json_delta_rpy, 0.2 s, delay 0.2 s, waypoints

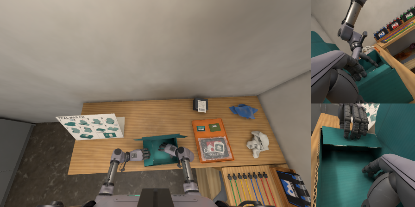R 144 -84 818, -23 24 -94, 56 83 8, 96, tips 15 -14 122, 26 105 125, 5 106 125, -16 106 122, -40 102 103. L 122 82 867, 0 -51 -86, -12 86 -50, 53, tips 15 -13 124, 24 -80 125, 5 -82 125, -14 -81 122, -35 -81 109. Base. Head 0 69. Camera 216 0 1793, 36 0 -93, 0 -100 0

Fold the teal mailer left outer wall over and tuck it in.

{"right": {"position": {"x": -7.4, "y": -0.2, "z": -12.3}, "rotation": {"roll": 0.5, "pitch": 1.4, "yaw": 0.9}, "grip": 0.93, "thumb": {"thumb_x": -7.5, "thumb_y": 7.2, "thumb_z": 0.3}, "index": {"index_x": 0.5, "index_y": 1.4, "index_z": -0.2}, "middle": {"middle_x": 0.0, "middle_y": 0.2, "middle_z": 0.0}, "ring": {"ring_x": 1.1, "ring_y": -14.0, "ring_z": 3.2}, "little": {"little_x": 0.2, "little_y": 0.1, "little_z": 0.0}}, "left": {"position": {"x": 0.1, "y": 4.1, "z": -4.3}, "rotation": {"roll": 5.7, "pitch": 0.8, "yaw": 0.0}, "grip": 0.54, "thumb": {"thumb_x": -0.1, "thumb_y": -1.0, "thumb_z": 0.0}, "index": {"index_x": 0.0, "index_y": 0.6, "index_z": 0.0}, "middle": {"middle_x": 0.0, "middle_y": 1.3, "middle_z": 0.2}, "ring": {"ring_x": -0.3, "ring_y": 0.2, "ring_z": 0.0}, "little": {"little_x": -0.4, "little_y": 0.0, "little_z": 0.0}}, "head": {"pan": -0.1, "tilt": 0.0}}
